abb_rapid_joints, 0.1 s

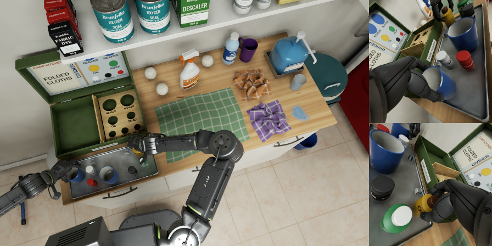R joints 104 41 -126 119 59 -30 44, 459 -69 972, 0 0 -100, 61 79 0, 39, tips 13 12 105, 21 64 105, 5 64 105, -8 33 49, -18 34 44. L joints 96 80 -116 135 58 -41 29, 397 220 978, 0 0 -100, -79 62 0, 64, tips 13 -1 106, 20 -81 107, 5 -75 105, -8 -33 50, -18 -33 44. Torso joints 783. Base. Camera 117 -214 2077, 36 -7 -93, -17 -98 1
T_ROB_R: MoveAbsJ [104.3,41.1,-125.8,119.0,58.8,-30.2,43.6], vmax, fine, tool0;
T_ROB_R: g_MoveTo 38.9;
T_ROB_R: Set_thumb [12.8,12.1,104.5];
T_ROB_R: Set_index [20.7,63.6,105.2];
T_ROB_R: Set_middle [5.4,63.6,105.2];
T_ROB_R: Set_ring [-7.9,33.4,48.6];
T_ROB_R: Set_little [-17.8,33.5,43.7];
T_ROB_L: MoveAbsJ [95.8,79.9,-116.5,135.3,57.7,-40.7,29.0], vmax, fine, tool0;
T_ROB_L: g_MoveTo 63.7;
T_ROB_L: Set_thumb [12.7,-1.4,105.5];
T_ROB_L: Set_index [19.5,-80.7,106.9];
T_ROB_L: Set_middle [5.0,-74.7,105.2];
T_ROB_L: Set_ring [-8.0,-33.2,49.6];
T_ROB_L: Set_little [-17.6,-32.8,44.5];
Set_torso [782.7];
Set_base [0.0,0.0,0.0];

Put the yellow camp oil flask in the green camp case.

T_ROB_R: MoveAbsJ [107.3,41.4,-125.9,120.1,62.4,-30.6,42.1], vmax, fine, tool0;
T_ROB_R: g_MoveTo 23.9;
T_ROB_R: Set_thumb [15.8,37.1,98.5];
T_ROB_R: Set_index [19.0,50.4,102.3];
T_ROB_R: Set_middle [5.1,50.3,101.4];
T_ROB_R: Set_ring [-7.9,34.4,47.8];
T_ROB_R: Set_little [-17.5,33.6,43.5];
T_ROB_L: MoveAbsJ [97.2,80.5,-115.6,136.0,60.4,-42.3,27.7], vmax, fine, tool0;
T_ROB_L: g_MoveTo 48.1;
T_ROB_L: Set_thumb [12.3,-21.4,105.6];
T_ROB_L: Set_index [19.5,-72.6,107.9];
T_ROB_L: Set_middle [5.0,-60.0,103.1];
T_ROB_L: Set_ring [-8.0,-34.3,48.4];
T_ROB_L: Set_little [-17.6,-33.8,43.3];
Set_base [0.0,-0.2,0.0];
